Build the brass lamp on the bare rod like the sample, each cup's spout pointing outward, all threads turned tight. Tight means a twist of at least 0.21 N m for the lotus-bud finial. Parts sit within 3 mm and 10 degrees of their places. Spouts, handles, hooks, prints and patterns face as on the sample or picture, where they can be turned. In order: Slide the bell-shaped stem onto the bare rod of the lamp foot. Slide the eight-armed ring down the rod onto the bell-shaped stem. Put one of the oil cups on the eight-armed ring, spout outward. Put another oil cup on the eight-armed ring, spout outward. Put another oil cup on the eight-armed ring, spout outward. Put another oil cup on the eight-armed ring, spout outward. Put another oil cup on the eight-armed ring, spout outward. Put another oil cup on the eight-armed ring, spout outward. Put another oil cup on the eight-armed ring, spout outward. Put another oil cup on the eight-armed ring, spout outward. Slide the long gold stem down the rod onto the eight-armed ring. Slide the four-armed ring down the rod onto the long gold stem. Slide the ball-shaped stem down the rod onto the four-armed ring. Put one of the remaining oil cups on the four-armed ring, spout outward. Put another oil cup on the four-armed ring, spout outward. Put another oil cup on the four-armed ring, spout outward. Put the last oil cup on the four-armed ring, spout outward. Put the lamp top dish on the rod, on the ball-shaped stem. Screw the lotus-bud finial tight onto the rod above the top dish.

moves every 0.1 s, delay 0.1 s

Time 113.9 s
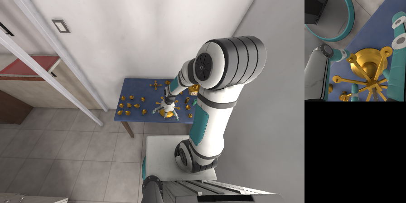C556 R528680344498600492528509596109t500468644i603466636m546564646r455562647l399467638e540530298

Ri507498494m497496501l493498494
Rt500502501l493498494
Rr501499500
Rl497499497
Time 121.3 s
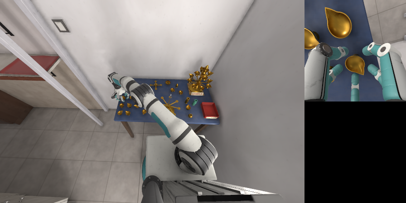C556 R429699395507599493474509596054t500466647i534489646m521529647r479529647l467489647e488600329

Rt500505500i495501500m497496500r503496500l505501500
Rt500505500i496502500m497496500r503496500l505502500
Rt500505500i496502500m497496500r503496500l505502500
Rt500505500i495502500m497496500r503496500l505502500
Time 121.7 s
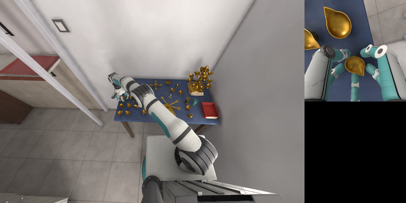C556 R429699395507599493474509596043t500472647i529491647m518524647r482524647l472491647e488600329

Rt500505500i495501500m497496500r503496500l505502500
Rt500500499i495501500m497496500r500499500l505502500
Rt500499500i495501500m500500499l501500500
Ri495502500m500500499r500500499
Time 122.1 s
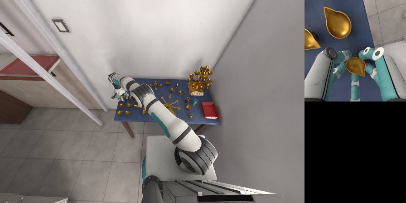C556 R429699395507599493474509596038t500474647i524492647m516522648r484522647l476492648e488600329

Rt500506498i496502498m496494497r505494497l507502497
Rt500510496i490503494m492489495r508489495l513504494
Ri490503494m492489495r508489495l513504494
hold
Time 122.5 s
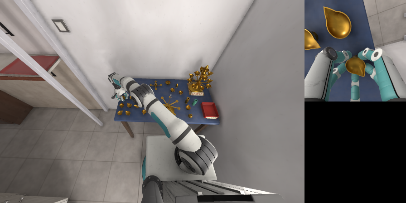C556 R429699395507599493474509596035t500475646i522492646m515521646r485521646l477492647e488600329

Ri491504495
R501498498
hold
hold
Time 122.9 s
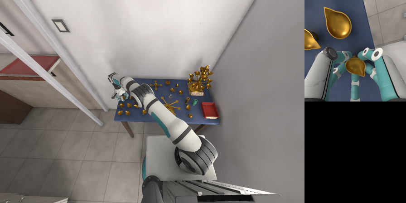C556 R429699395507599493474509596035t500475646i522492646m515520646r485521647l477492647e488599328

hold
R502491499
R504483499
R513479498500499500500
R524479496500498500500
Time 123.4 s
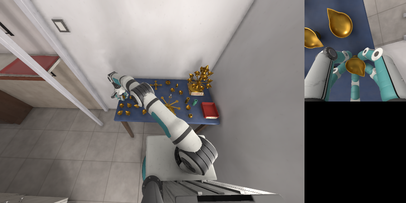C556 R430695395507599493474509596035t500475646i522492646m515520646r485521647l477492647e490593328

R536479495500497500500
R545480494500497500500t500509496i490504495m492489494r507489494l513505494
R550482493500497500500i489505495m492488494r508488494
R551483493501496500500t500511495i488505494m491487492r508487492l515506492
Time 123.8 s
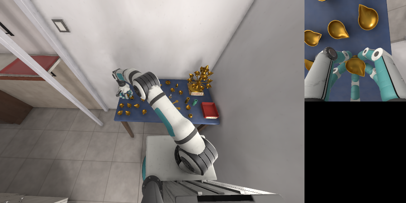C556 R446687393507600493470508595034t500475646i522492646m515520646r485521646l477492647e499572326

R551484493501496500500i487505494m490486492r509486492l516506492
R551484493500497500500
R551484493500497499500
R550484493500497499500
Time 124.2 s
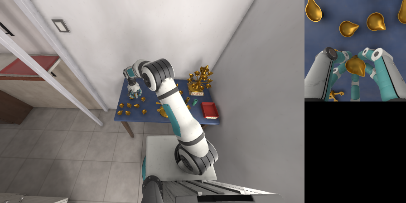C556 R469680390507600495465507593034t500475646i522492646m515520646r485520646l478492647e510556323

R550484493500496500500
R551484493500496500500
R551483493500497500500
R551483493500497499500
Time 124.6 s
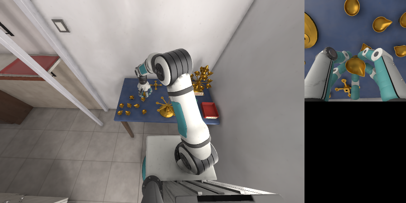C556 R491674388507600496460507591034t500475646i522492646m515520646r485520646l478492647e522546317

R550484494500497499500
R549485494500497500500
R546486494500497500500
R539489494501497499500
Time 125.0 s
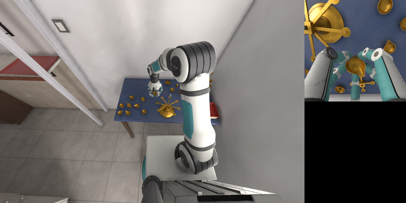C556 R512667385507600496455506589034t500475646i522492646m515520646r485520646l478492647e532539312

R527496496
R516502497500499499500
R507503499
R502500499i488506494r508486493l516505492
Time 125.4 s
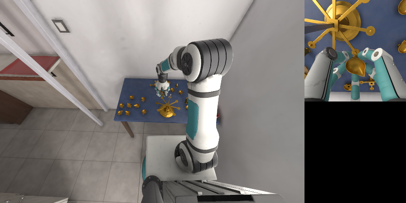C556 R522666384508600497453506588034t500475646i522492646m515520646r485520646l478492647e535537311

R501499499500500500500
hold
R501500499
R501505499
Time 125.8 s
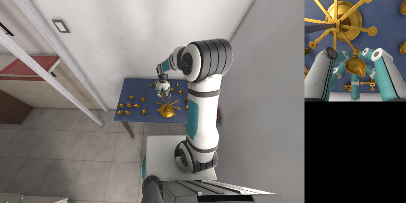C556 R523667384508600497453506588034t500475646i522492646m515520646r485520646l478492647e535537311

R501511499500500501500
R501513500
R501512500
R501509499
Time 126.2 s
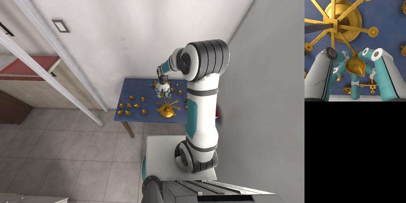C556 R523671384507600497453506588034t500475646i522492646m515520646r485520646l478492647e535539314

R501507499m491485492l515506492
R501506499
R501505499
R501503499
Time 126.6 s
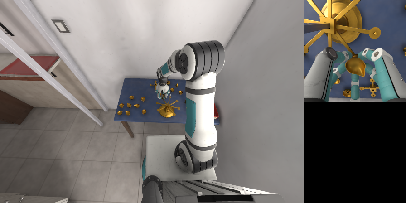C556 R523675384507600497453506588034t500475646i522492646m515520646r485520646l478492647e534541316

hold
hold
hold
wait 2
R500500499t501511495i489505495
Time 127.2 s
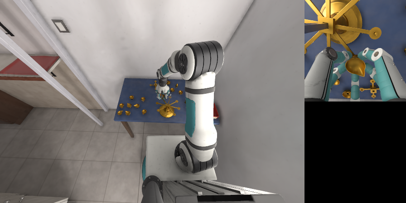C556 R523676384507600497453506588034t500475646i522492646m515520646r485520646l478492646e534541316

hold
hold
hold
R501499499499500500500t500506498i494503498m495492497r504493497l508503497
Rt500501500i499500500m499500500r500499500l501500500
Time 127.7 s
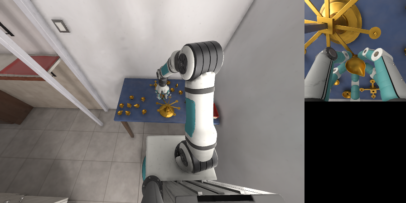C556 R522676384507600497453506588034t500475646i522492646m515520646r485520646l478492646e534541316

Rt500499500i501500500m500500499r499500500l499500500
Rm500500499r500500499
Rt500499499i501500499m501500499r500500499l500500499
Rm501501500r499501500l499500500
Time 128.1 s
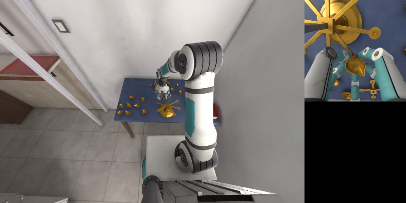C556 R522676384507600496453507588037t500473647i524492647m516521646r484522646l476491647e534541316

Rt500495500i505498500m503504500r497504500l495498500
Rt500492500i509498500m504507500r495507500l491497500
Rt500494500m503505500r496505500
Ri505499500l495499500
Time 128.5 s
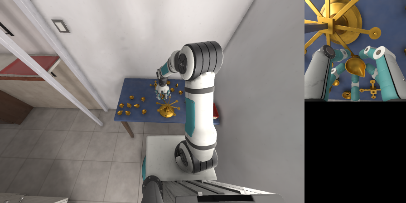C556 R522676384507600496453507588049t500467646i530490646m519526646r481526646l470490647e534541316

hold
hold
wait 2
R501492500t500496500i504499500m502504500r498503500l497499500
R499485500t500492500i507498500m504506500r496506500l493498500
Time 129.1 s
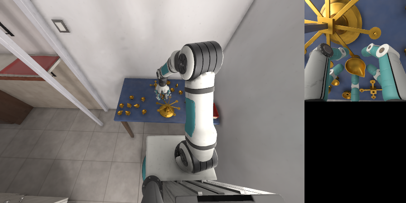C556 R522676384507600496453507588053t500466646i533489646m520527646r480528646l467489647e534541316

R495480501501499501500t500491500i508497500m505508500r495507500l492498500
R490480502501497501500
R480484503500495501500
R469490506500495502500
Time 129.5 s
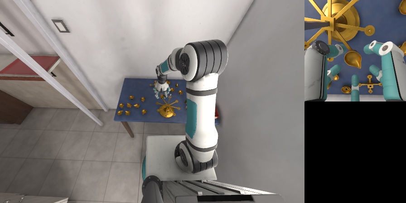C556 R519668385506600497450506586070t500457646i541487646m525535646r475535646l459487647e533539312

R460498508500494502500
R455505508501493502500
R454511508501493502500
R455515508501493503500
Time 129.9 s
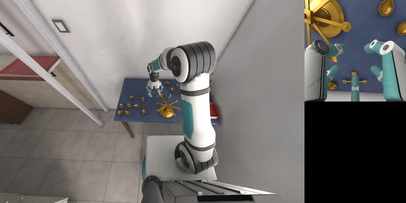C556 R500668389504600498442504581072t500456646i541486646m526536646r474535646l459487647e525543316

R458521508501493503500
R463526507501493502500
R473530505501493502500
R482531502501494502500
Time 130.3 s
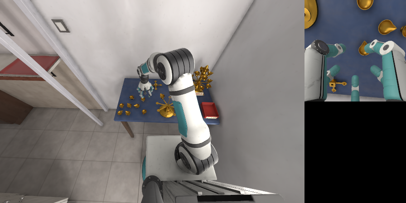C556 R482679392502600499433502574072t500456646i541486646m526536646r474535646l459487647e516553323

R492526500501496502500
R498517500
R500507500501499501500
R501501499
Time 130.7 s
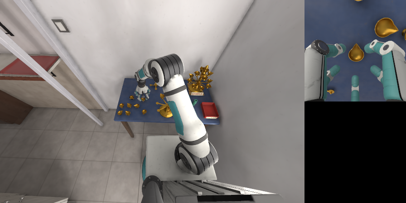C556 R479689393500600500430500571072t500456646i541486646m526536646r474535646l459487647e514558326

hold
hold
hold
hold
R500505499t500503500i497501500m499497500r502497500l504501500
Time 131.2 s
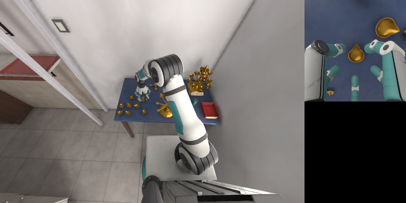C556 R479689393500600500429500571072t500456646i541486646m526536646r474535646l459487647e514558326

R499512499t500504500i496502500m498496500r503496500l505502500
R499516499t500504500i496502500l505502500
R499516499t500504500i496501500m497497500r503496500l505502500
R500513499t500504500i496501500m497497500r503496500l505501500
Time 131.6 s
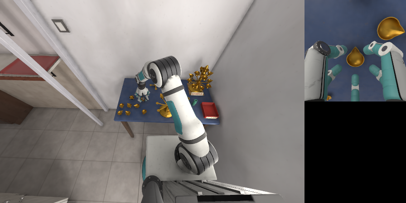C556 R478696393500600500429500571062t500461646i537488646m523532646r477531646l464489647e512562328

R500510499t500504500i496501500m497497500r503496500l505501500
R501505499t500504500i496501500m498496500r503496500l505501500
R501501499t500504500i496501500m498496500r503496500l505502500
Rt500504500i496501500m498496500r503496500l505502500
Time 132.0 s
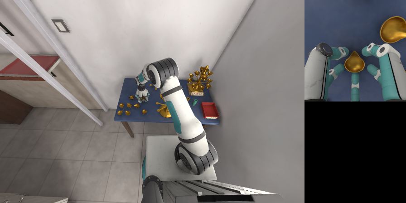C556 R478699393500600500429500571051t500466646i533489646m520528646r481526647l470490647e512564329

Rt500504500i496502500m497497500r503496500l505502499
Rt500504500i496502500m497497500r503496500l506502499
Rt500504500i496502500m497497500r503496500l505502500
Rt500504500i496501500m498496500r503496500l504501500
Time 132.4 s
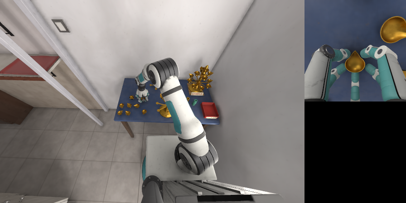C556 R478699393500600500429500571041t500471646i528491646m517524646r484522647l476492646e512564329

Rt500504500i495501500m498496500r503496500l504501500
Rt500499500i500499500m498496500r500499500l501500500
Rt500501500i499500499m499500500r501498499
Rt500505498i493503497m496496498r505494497l507502497
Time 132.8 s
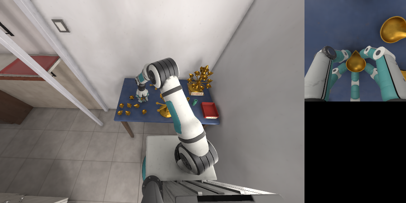C556 R478699393500600500429500571038t500472647i527491647m516521647r485521647l477492647e512564329

Rt500510496i487505494m493491495r508489494l513504494
R501498499t500511495i484506493m491488493r510486492l516505492
R501491499m492488493
R502484497500499500500
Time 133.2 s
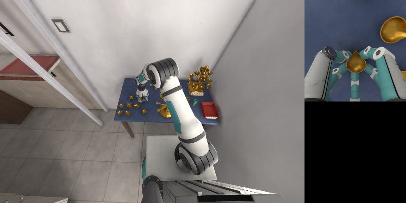C556 R478698393500600500429500571034t500475646i525492646m515521646r486519647l479494646e512563329

R507478489500498500500
R512474480500497500500r510488492
R518472471500496500500
R523473463499496500500
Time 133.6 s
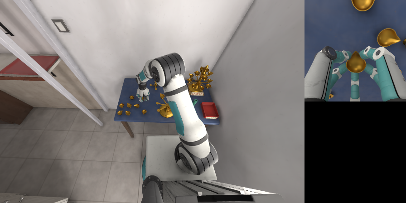C556 R482687385500600500426500567034t500475646i525491646m515520646r486519646l479494646e516552321

R525474459499496500500
R525475458500495500500
R525475458500495500500
R526475459499495500500
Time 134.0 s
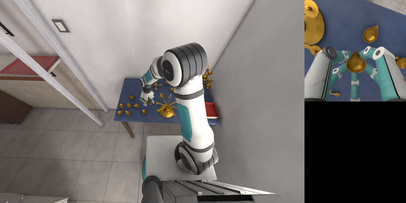C556 R493676367499600500422499562034t500475646i525491646m515520646r486519646l479494646e524537307

R527476459499495500500
R529477460499496499500l515503493
R533478463499496499500
R537480466500495500500
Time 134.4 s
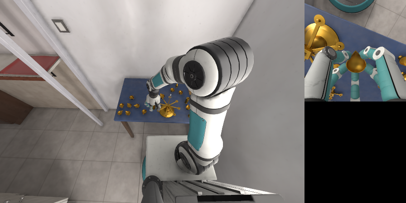C556 R506667350500600500417500556034t500475646i525491646m515520646r486519646l479494646e535527289

R542483472500495500500
R547488478499495499500
R550495489499495499500
R552500500499496500500
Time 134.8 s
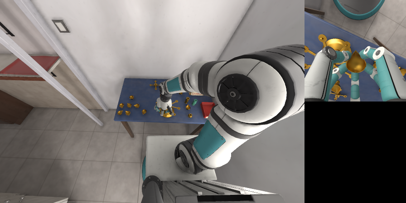C556 R525662341499600500413499550033t500475646i525491646m515520646r486519646l479494646e543523275

R549504506500496500500
R544506506500496499500
R531508505500497499500
R519509503500498499500i486507493r510489493l515502492
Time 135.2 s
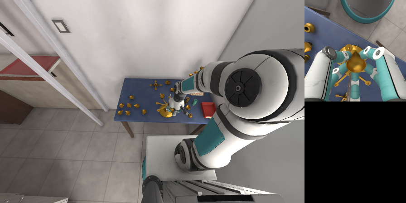C556 R543664343499600499411499545033t500475646i525491646m515520646r486519646l479494646e546524278

R509506502
hold
hold
hold
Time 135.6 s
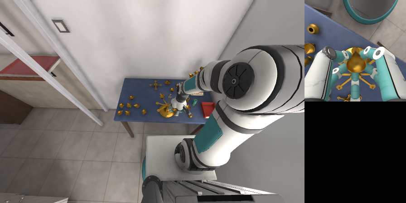C556 R545666343500600499410500544033t500475646i526491646m515520646r486519646l479493646e546524280

R501506500
R501512500500501499500
R502514500
R502513499500501500500
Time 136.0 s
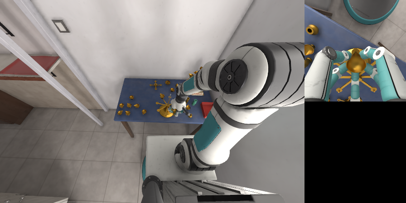C556 R545670343501600499411501545033t500475646i526491646m515520646r486519646l479493646e546525284

R501510499500501500500
R501507499
R501506500
R500506499
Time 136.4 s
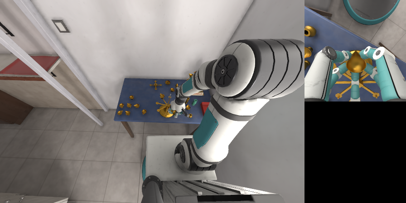C556 R545674343501600499411501546033t500475646i526491646m515520646r486519646l479493646e546526289

R500503499
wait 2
Rm492488493l514501493
Rt500507497i489506495m494491495r508492495l511501495
Rt500502499i496502499m498497499r503497499l504500499
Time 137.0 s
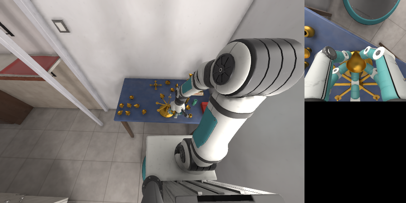C556 R545675343501600499411501546034t500474646i526491646m515521646r486519646l479493646e546527290

Rt500499500i501500500m500501500r500501500l500501500
Rl499500500
Rt500499500m500501500r500501500
Ri501500500l499499500
Rt500497500i503499500m502502500r498502500l498499500
Rt500493500i507498500m505506500r494508500l492497500
